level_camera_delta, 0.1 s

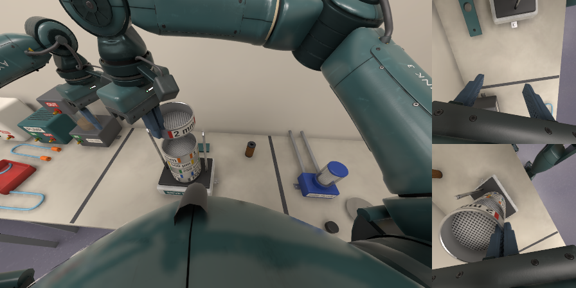R -129 228 230, 0 100 1, -45 1 -90, 3. L -334 293 356, 0 100 -1, -45 -1 -89, 72. Base. Head -7 50. Camera 552, 0 76 64, 100 0 0

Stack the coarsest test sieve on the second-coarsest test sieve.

R499509497500500500497 L500500500 B500500500 E500500
